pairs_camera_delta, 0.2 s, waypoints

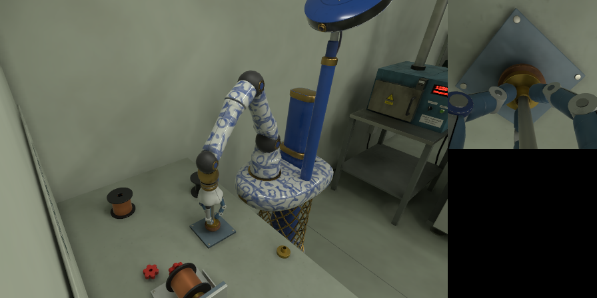R -43 255 1023, 4 85 53, 75 32 -57, 18, tips 0 -15 146, 13 9 147, -17 10 146. Base. Camera 796, 2 -87 -49

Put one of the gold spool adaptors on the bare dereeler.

position x=+0 y=+0 z=+0 grip=+9 thumb thumb_x=+0 thumb_y=-6 thumb_z=+0 index index_x=+6 index_y=+3 index_z=+0 middle middle_x=-5 middle_y=+3 middle_z=+0
